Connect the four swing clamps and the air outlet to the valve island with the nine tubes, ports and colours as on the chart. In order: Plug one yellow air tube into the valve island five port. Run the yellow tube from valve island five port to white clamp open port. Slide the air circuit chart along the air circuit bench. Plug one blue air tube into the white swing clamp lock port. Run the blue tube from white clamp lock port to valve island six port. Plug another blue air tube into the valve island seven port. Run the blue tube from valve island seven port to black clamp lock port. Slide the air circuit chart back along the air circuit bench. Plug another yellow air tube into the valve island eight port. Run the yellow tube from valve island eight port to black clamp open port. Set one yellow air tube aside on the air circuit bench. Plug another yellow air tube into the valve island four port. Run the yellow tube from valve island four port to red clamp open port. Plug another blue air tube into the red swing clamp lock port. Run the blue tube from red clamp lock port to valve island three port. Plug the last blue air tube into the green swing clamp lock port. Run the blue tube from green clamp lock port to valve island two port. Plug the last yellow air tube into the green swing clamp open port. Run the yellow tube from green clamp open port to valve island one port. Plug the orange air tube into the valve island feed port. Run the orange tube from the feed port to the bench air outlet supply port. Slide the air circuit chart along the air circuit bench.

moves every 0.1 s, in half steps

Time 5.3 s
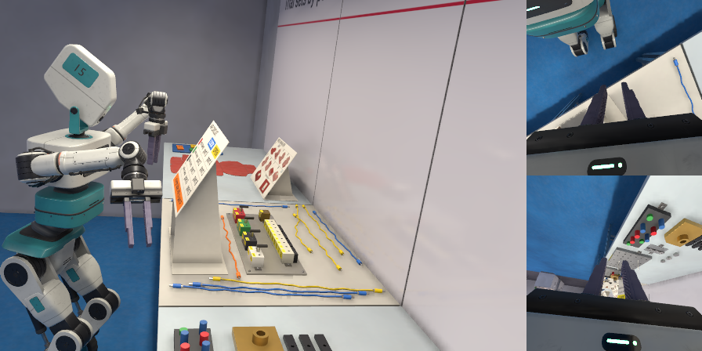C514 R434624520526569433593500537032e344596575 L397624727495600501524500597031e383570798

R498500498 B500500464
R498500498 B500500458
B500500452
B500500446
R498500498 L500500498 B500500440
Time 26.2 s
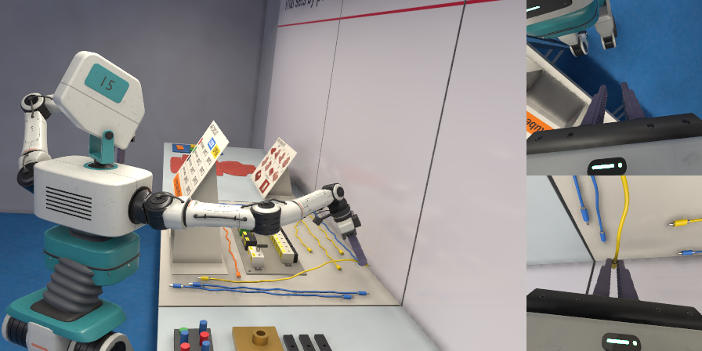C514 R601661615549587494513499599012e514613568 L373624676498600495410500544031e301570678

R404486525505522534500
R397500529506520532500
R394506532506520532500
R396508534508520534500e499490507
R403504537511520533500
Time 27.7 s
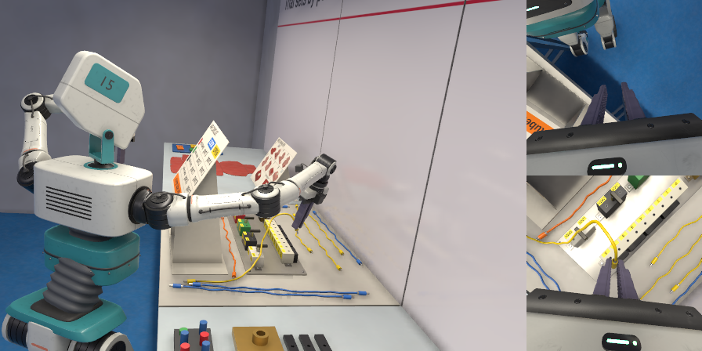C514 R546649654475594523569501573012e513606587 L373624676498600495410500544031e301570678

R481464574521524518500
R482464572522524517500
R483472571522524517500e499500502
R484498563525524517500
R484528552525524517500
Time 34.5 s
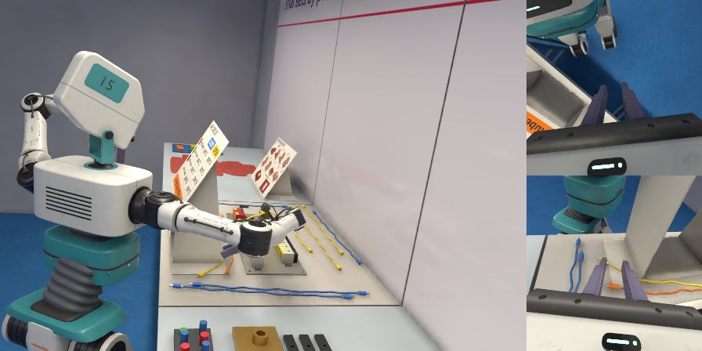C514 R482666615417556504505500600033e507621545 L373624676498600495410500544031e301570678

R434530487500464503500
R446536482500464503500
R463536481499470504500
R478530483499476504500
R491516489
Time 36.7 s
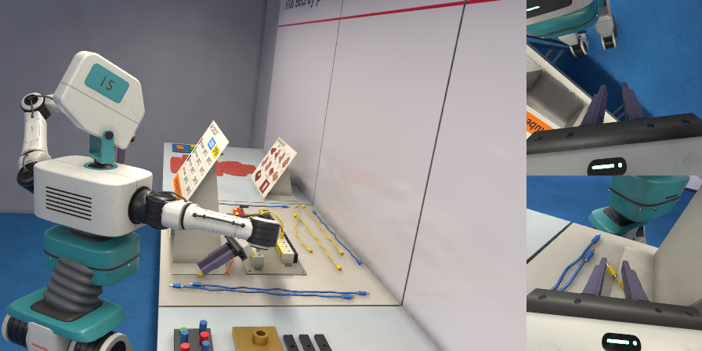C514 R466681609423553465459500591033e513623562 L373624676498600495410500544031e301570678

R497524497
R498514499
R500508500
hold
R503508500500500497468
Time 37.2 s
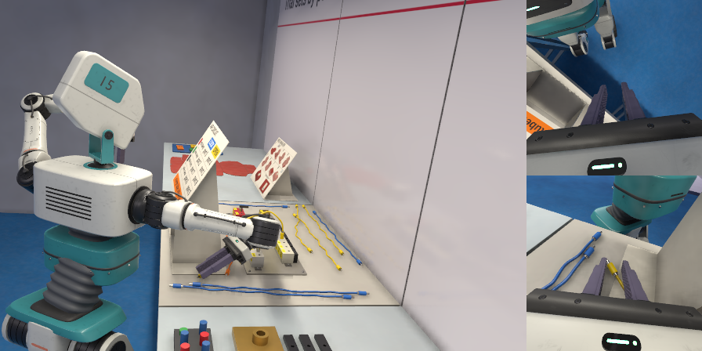C514 R466683609423552463457499590033e513623563 L373624676498600495410500544031e301570678

hold
hold
hold
hold
hold
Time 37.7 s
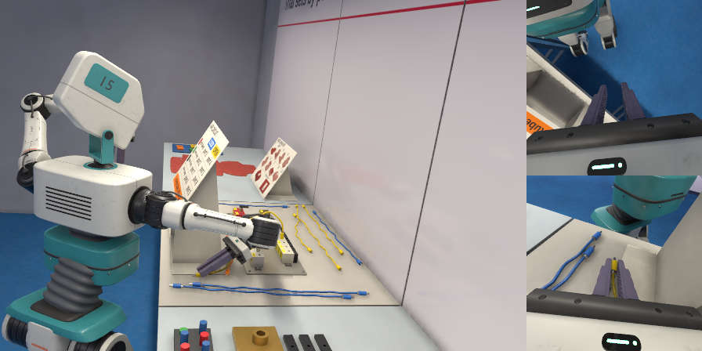C514 R466683609423552463457499590013e513623563 L373624676498600495410500544031e301570678

hold
hold
hold
R507480501
R516452506
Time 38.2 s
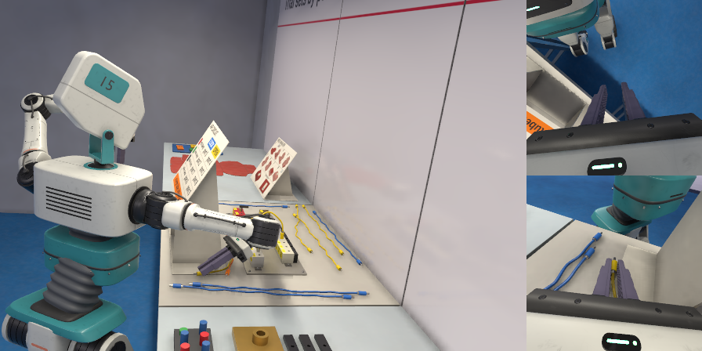C514 R467680609424553463457500590013e513623563 L374624676498600495410500544031e301570678

R536432516503500497500
R555434522505498491500
R554458518509496481500
R542486510514494472500
R537500506518492468500
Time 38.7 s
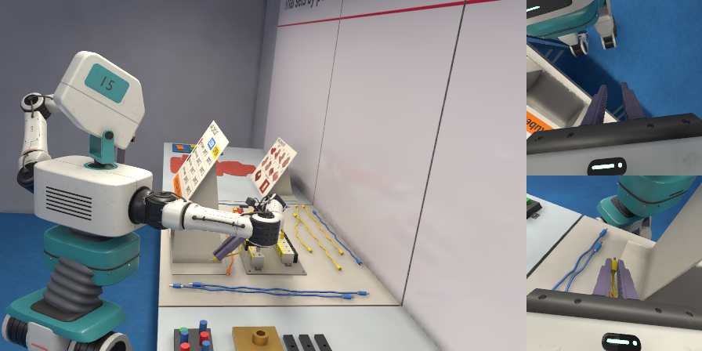C514 R479670613435568466454500589013e513620562 L373624676498600495410500544031e301570678

R537502506519492466500
R537502506519492466500
R537500506519494466500
R539500507518494468500
R539500507519494469500
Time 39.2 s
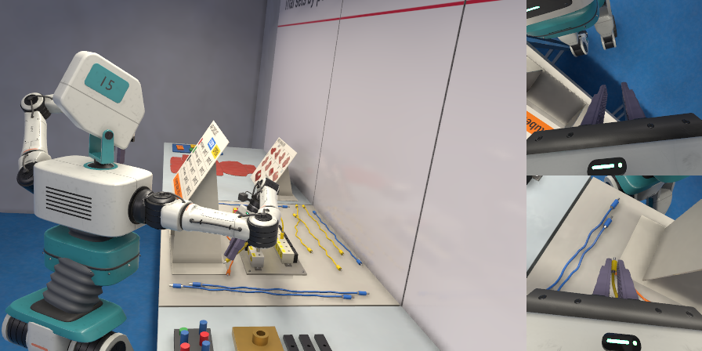C514 R490670615462590477448500585013e512619557 L373624676498600495410500544031e301570678

R539500507521492467500
R539498507521492467500
R537496509519494469500
R537494509521492470500
R536492510522488472500e488512471 Le500500500
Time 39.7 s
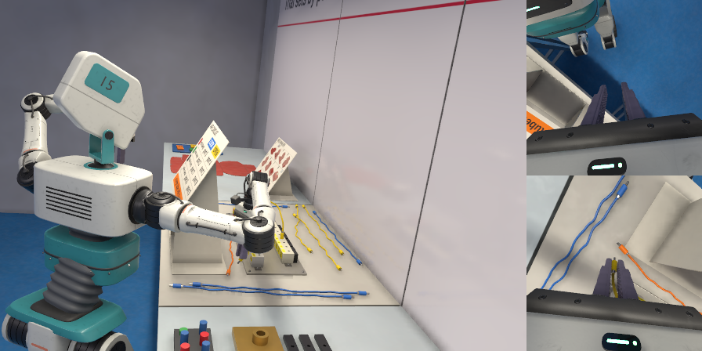C514 R500669617492599494441500581013e509619549 L373624676498600495410500544031e301570678

R534488516522486472500
R530482521521482473500
R526476522520478477500
R522470527519474482500
R517468529517470483500
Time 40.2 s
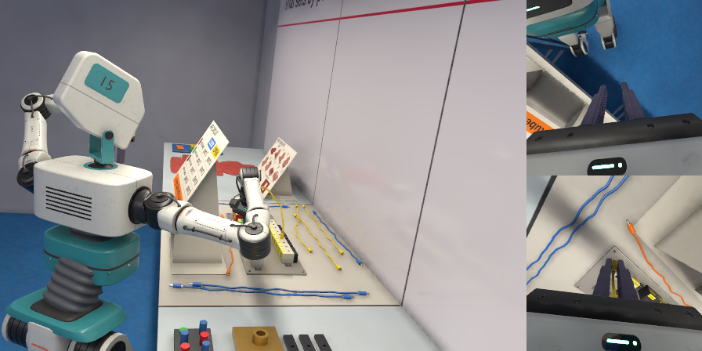C514 R507662624512598514426500567013e507622544 L373624676498600495410500544031e301570678

R513466530518468486500
R509464532515468489500
R511468533516468490500
R513478533521470489500
R522494530525474487500
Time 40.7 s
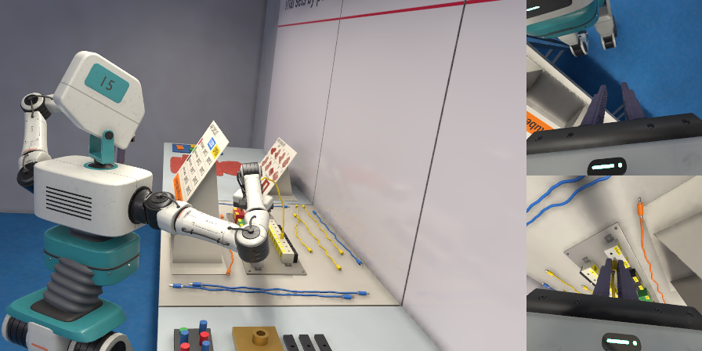C514 R511655632516592535409500543013e506623542 L373624676498600495410500544031e301570678

R526510528527480487500
R523528523524486491500e470528458
R515542513518490495500
R508548507
R502546501
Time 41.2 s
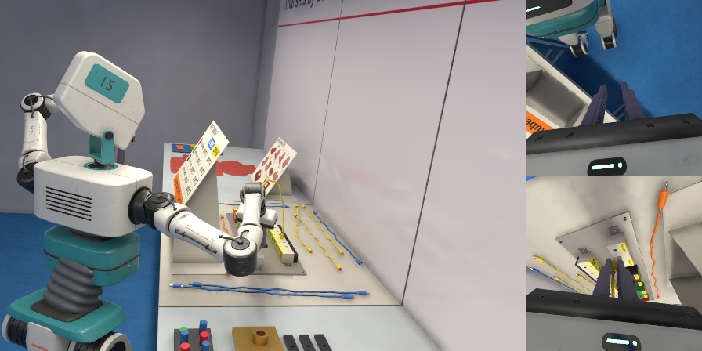C514 R515664637517585550406500533013e498628531 L373624676498600495410500544031e301571678

R500530500
R498510499500500500500
hold
hold
hold
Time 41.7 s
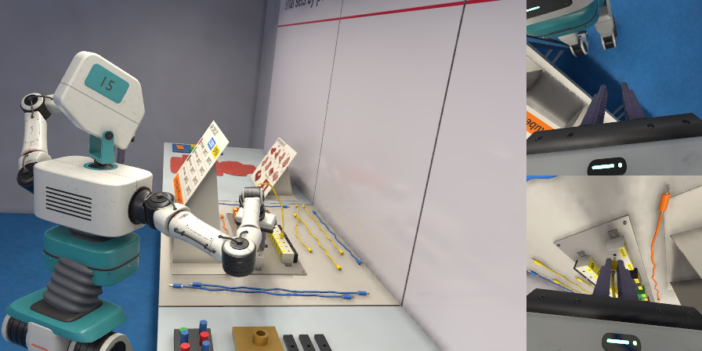C514 R515667636517585550406500533013e498628530 L373624676498600495410500544031e301570678

hold
R502506501
R502510501
R502512501
R500510500
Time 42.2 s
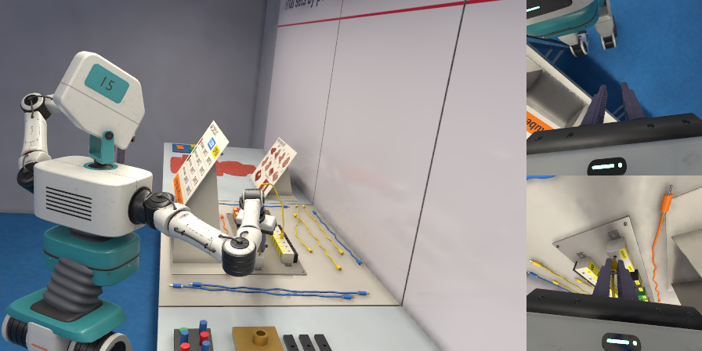C514 R516668637517585550406500533013e497628530 L373624676498600495410500544031e301570678

R500512500
R500516500
hold
hold
hold
R500510500
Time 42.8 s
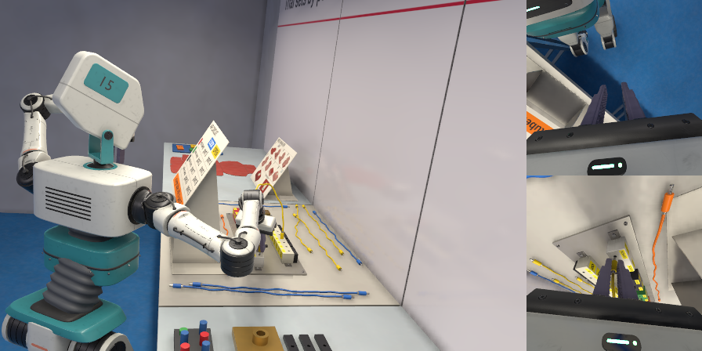C514 R516668637518584551406500533013e497628529 L373624676498600495410500544031e301570678

R502504501
hold
R500506503
R500508503
R500512503
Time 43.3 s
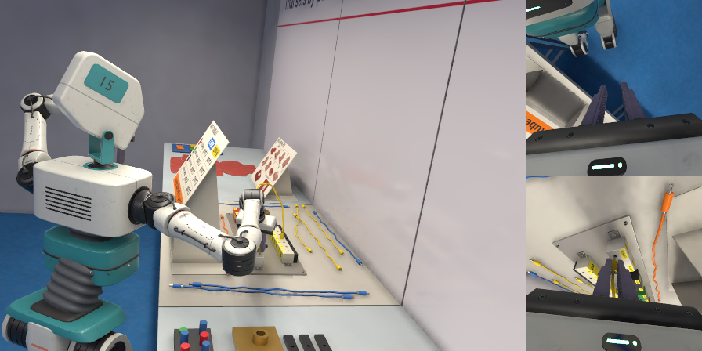C514 R516668637518584551406500533013e498628530 L373624676498600495410500544031e301570678

R502514501
hold
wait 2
R500508497
R498504496
R497504492
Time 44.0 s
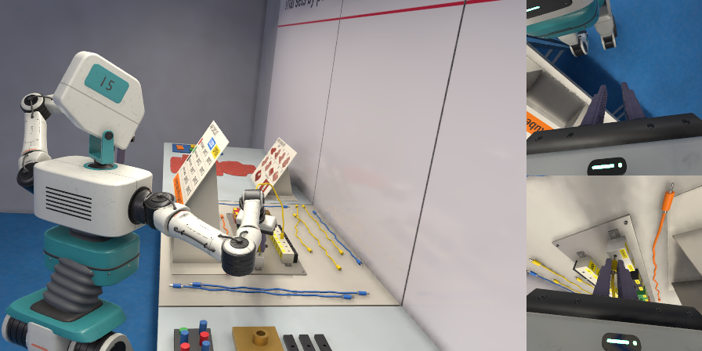C514 R516668637518584551406500533013e497628530 L373624676498600495410500544031e301571678

R497504492
R498508493
R500510497
hold
hold
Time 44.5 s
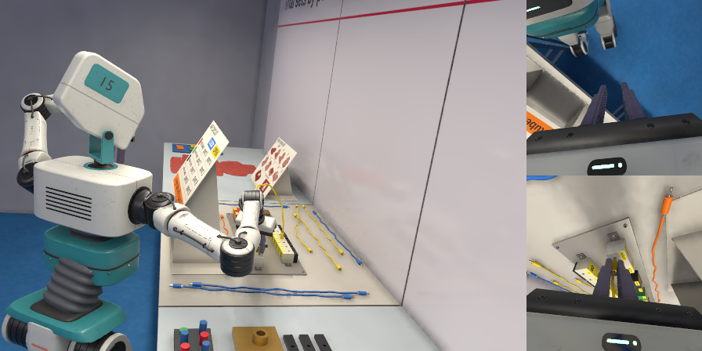C514 R515669636518584551406500533013e496628529 L373624676498600495410500544031e301570678

hold
hold
R500518497
R500530497e497508497
R500536497
R500542497
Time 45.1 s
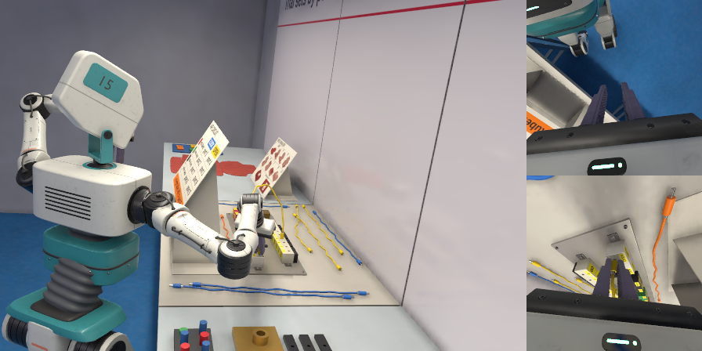C514 R515671637519583553406501533014e495629528 L373624676498600495410500544031e301570678

R500542497
hold
R500520497
R500514497
hold
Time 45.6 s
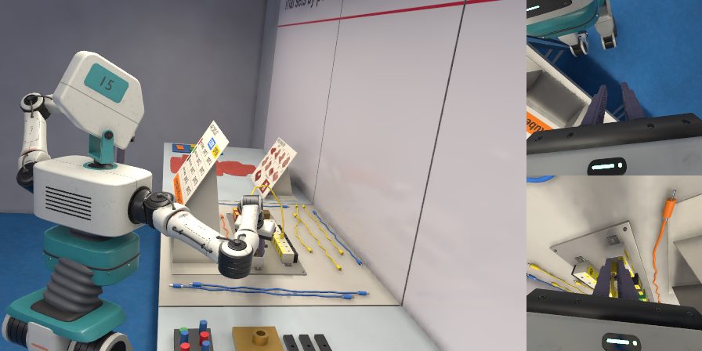C514 R515673636518584552406500533013e496629528 L373624676498600495410500544031e301570678

R500512497
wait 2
R500506497
R500498497
hold
R500498497497500500510
